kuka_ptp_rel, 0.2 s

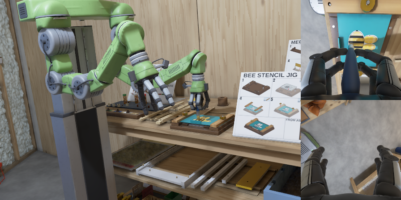R joints 0 -4 77 58 58 -145 86, 580 -197 246, 34 0 -94, 83 -47 30, 126, tips 18 -74 147, 18 74 147, -18 74 147, -18 -74 147. L joints 21 -26 71 71 116 154 4, 422 322 92, 2 -2 -100, -1 100 -2, 12, tips 18 14 131, 18 -14 131, -18 -5 129, -18 5 129. Torso joints 763. Base. Camera 1164 -905 461, -64 74 -20, 77 63 -10

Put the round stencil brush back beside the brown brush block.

R: PTP_REL {A1 -0.06, A2 -0.08, A3 0.08, A4 0.04, A5 -0.01, A6 -0.05, A7 0.07}
L: PTP_REL {A1 4.87, A2 -1.62, A3 5.55, A4 -3.65, A5 0.35, A6 -1.76, A7 -13.45}
L: GRIP(0.0)
